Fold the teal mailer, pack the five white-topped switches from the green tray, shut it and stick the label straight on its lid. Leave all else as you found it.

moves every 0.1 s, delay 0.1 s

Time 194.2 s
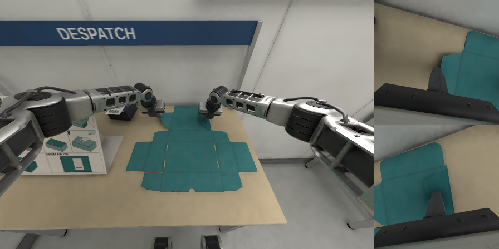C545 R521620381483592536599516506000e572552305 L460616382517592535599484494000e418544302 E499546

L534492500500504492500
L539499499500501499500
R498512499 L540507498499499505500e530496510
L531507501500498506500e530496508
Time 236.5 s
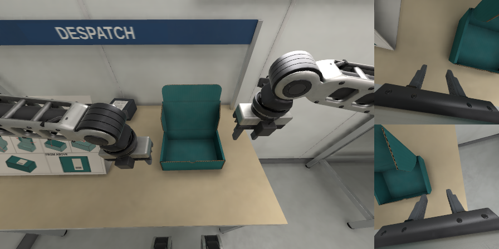C546 R545573312500600509600499502048e612528282 L457593296500600509600500503048e386529280 E499546

R503490498 L495498493
hold
R500500500
hold
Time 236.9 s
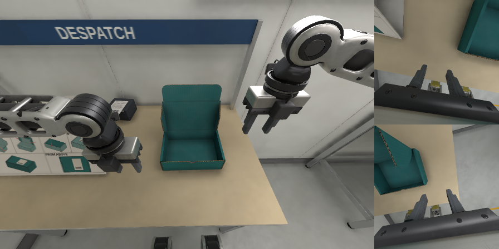C546 R546568311500600500600500503048e611527283 L455592293500600501600500502048e384529279 E499546

hold
hold
R500500499 L499501499
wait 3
B499500502
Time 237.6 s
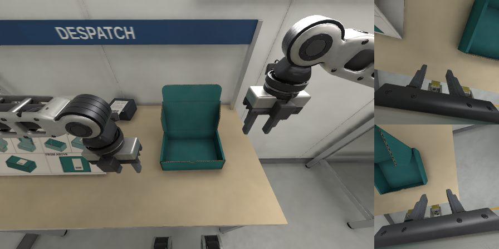C546 R546568310500600500600500503048e611527283 L455592292500600500600500502048e384529278 E499546

B498500507
B496500514
B494500521
B492500528
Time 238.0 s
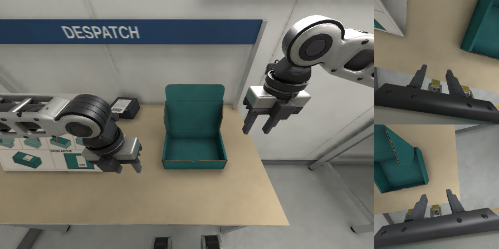C546 R546568310500600500600500503048e611527282 L455592292500600500600500502048e384529278 E499546

L500500499 B490500535
R499500500 L500500499499499500500 B489499542
B487499548
B485499554
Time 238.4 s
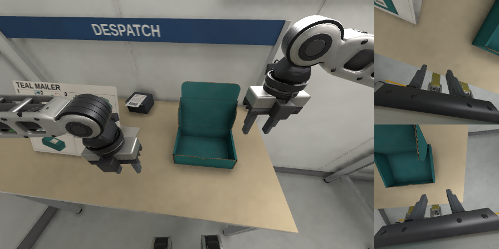C546 R546568310500600500600500503048e611527283 L455592292500600500600500503048e384529278 E499546

R500500500 L499500500 B484499559
B483499564
B482499568
B481499572
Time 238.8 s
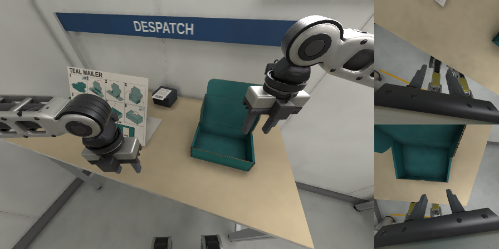C546 R546568311500600500600500503048e611527283 L454592292500600500600500503048e384529278 E499546

B480499575
R499500500 B479499578
L500500499 B478498580
R500500500 B478498581
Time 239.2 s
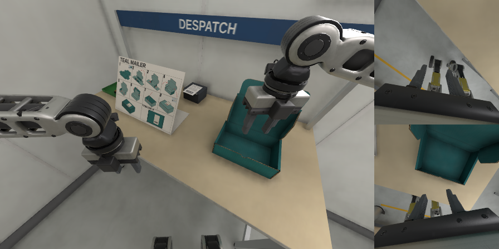C546 R546568311500600500600500503048e611527283 L454592292500600500600500503048e384529278 E499546

B478498581
B478498581
B478499581
B478499580
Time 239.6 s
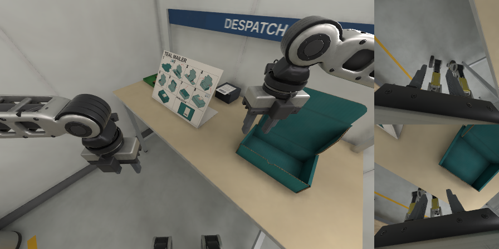C546 R546568311500600500600500503048e611527283 L454592292500600500600500503048e384529278 E499546

B479498578
B480498575
B481499572
B482499568
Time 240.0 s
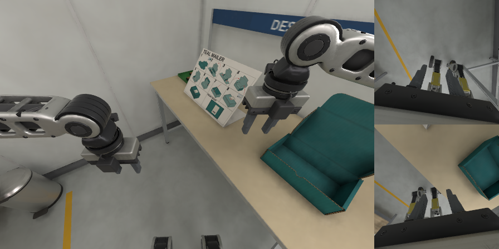C546 R546568311500600500600500503048e611527283 L454592292500600500600500503048e384529278 E499546

B483499563
B484499558
R501500500 B485499553
L500500501 B487500548
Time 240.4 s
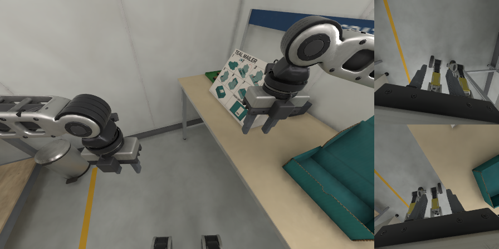C546 R546568311500600500600500503048e611527283 L454592292500600500600500503048e384529278 E499546

B489500542
B491500535
L501500500 B493500528
B494500521
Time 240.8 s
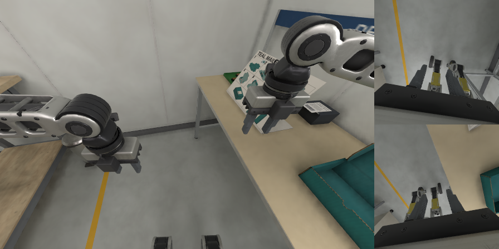C546 R546568311500600500600500503048e611527283 L454592292500600500600500503048e384529278 E499546

R501500500 B496500514
R501500499
B502500501
B508500500
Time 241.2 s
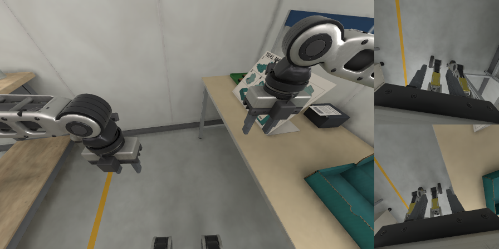C546 R546568310500600501600500503048e611527283 L455592292500600500600500503048e384529279 E499546

L500500501 B515500500
B522500500
B529500500
B536500500
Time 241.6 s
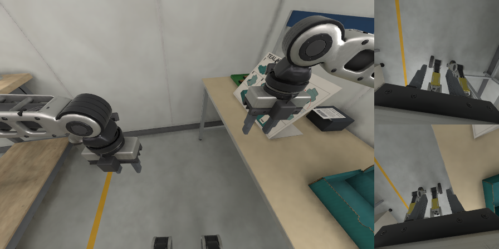C546 R546568311500600501600500503048e611527283 L455592292500600500600500503048e384529279 E499546

B541500500
B547500500
B552500500
B557500500
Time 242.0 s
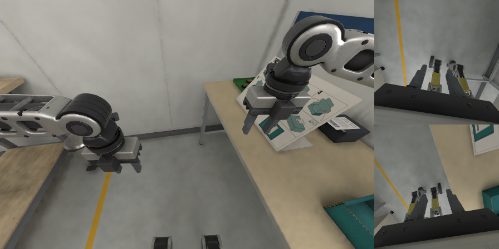C546 R546568311500600501600500503048e611527283 L455592292500600500600500503048e384529279 E499546

B560500500
B563500500
B566500500
B569500500
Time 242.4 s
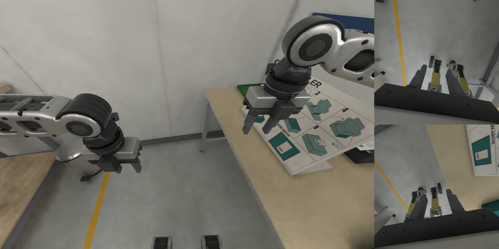C546 R546568311500600501600500503048e611527283 L455592292500600500600500503048e384529279 E499546

B570500500
B571500500
B570500500
B569500500
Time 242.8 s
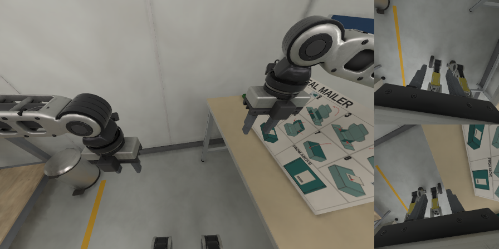C546 R546568310500600500600500503048e611527283 L455592292500600500600500503048e384529278 E499546

B568500500
B566500500
B563500500
B559500500
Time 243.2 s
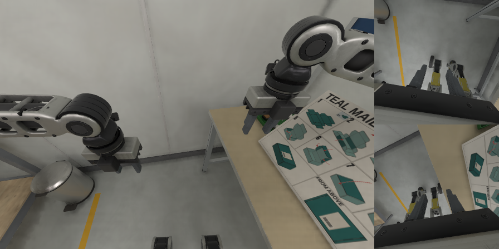C546 R546568310500600500600500503048e611527282 L455592292500600499600500503048e384529278 E499546

B554500501
B550500501
B545500500
B539500499
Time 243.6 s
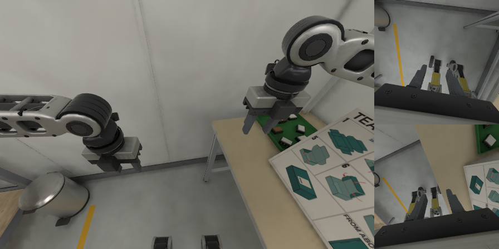C546 R546568310500600500600500503048e612527282 L455592292500600499600500503048e384529278 E499546

B532500500
B526500500
B520500500
B513500500
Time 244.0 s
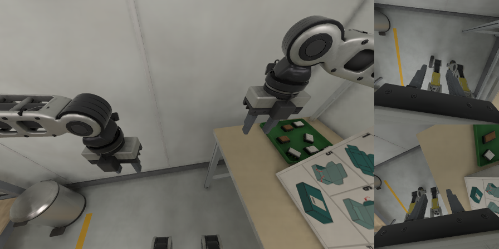C546 R546568310500600500600500503048e611527282 L455592292500600499600500503048e384529278 E499546

hold
B501500497
B501500492
B502500485
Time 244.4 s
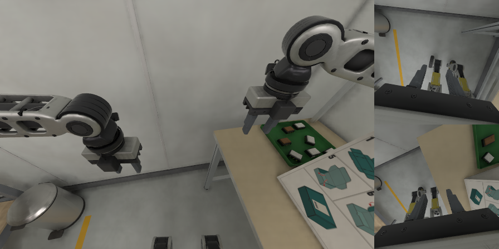C546 R546568311500600501600500503048e612527283 L455592292500600500600500503048e384529279 E499546

B503500478
L501500500 B503500471
R501500500 B504500465
L500500500500501500500 B505500459
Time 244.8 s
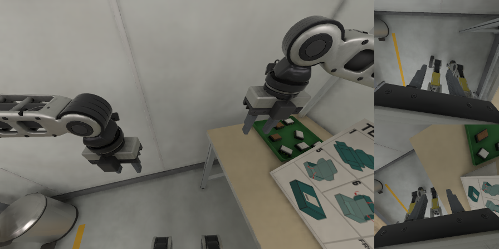C546 R547568310500600501600500503048e612527283 L455592292500600500600500503048e384529279 E499546

B506500454
L500500500 B506499448
L501500500 B506499443
R501500499499501500500 B507500438
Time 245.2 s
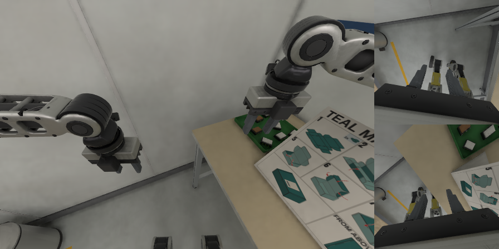C546 R547568310500600500600500503048e612527282 L455592292500600500600500502048e384529279 E499546

B507500434
R500500500500500500500 B508499430
B508499426
B508500423
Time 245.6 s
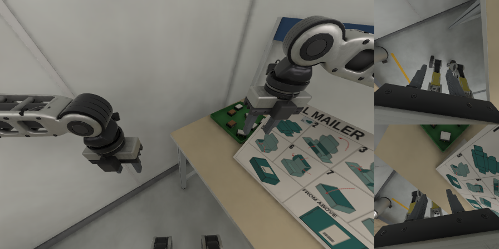C546 R547568310500600500600500503048e612527282 L455592292500600499600500502048e384529279 E499546

B509500422
B509499420
B509499418
B509499418
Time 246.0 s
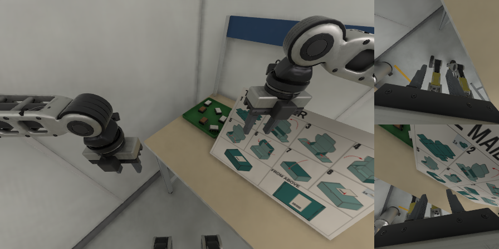C546 R547568310500600500600500503048e612527282 L455592292500600499600500502048e384529279 E499546

L500500500 B509499418
B509500418
B509500419
B509499421
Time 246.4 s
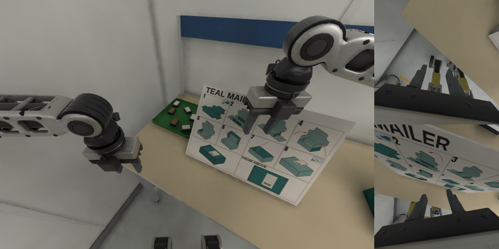C546 R547568310500600500600500503048e612527282 L455592293500600499600500502048e384529279 E499546

B509499423
B508499426
B508500429
B507500433
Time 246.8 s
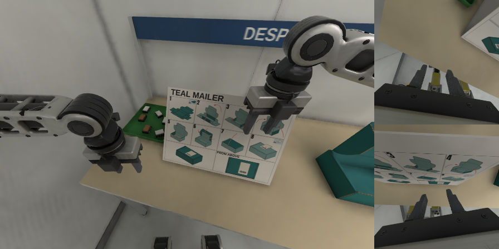C546 R547568310500600500600500503048e612527282 L455592293500600499600500502048e384529279 E499546

B507500437
B507499442
B506499446
B505500452
